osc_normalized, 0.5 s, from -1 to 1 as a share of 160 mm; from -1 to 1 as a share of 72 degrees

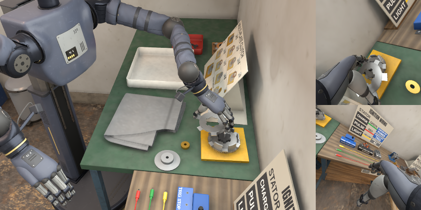R 416 -447 1052, 0 0 -100, 100 0 0, 96, tips 15 -12 123, 21 106 124, 4 106 125, -13 107 122, -28 104 102. L 667 74 938, 2 6 -100, -100 5 -2, 96, tips 15 22 117, 21 -114 120, 4 -113 122, -12 -109 121, -28 -106 101. Camera 892 -688 1705, -39 65 -65, 87 49 -4

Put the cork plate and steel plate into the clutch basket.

[0.000, 0.000, 0.000, 0.000, 0.000, 0.000, -1.00, 0.000, 0.000, 0.000, 0.000, 0.000, 0.000, 0.000, 0.000, 0.000, 0.000, 0.000, 0.000, 0.000, 0.000, 0.000, 0.296, -0.046, 0.001, -0.001, 0.004, -0.052, -1.00, 0.000, 0.000, 0.000, 0.000, 0.000, 0.000, 0.000, 0.000, 0.000, 0.000, 0.000, 0.000, 0.000, 0.000, 0.000]
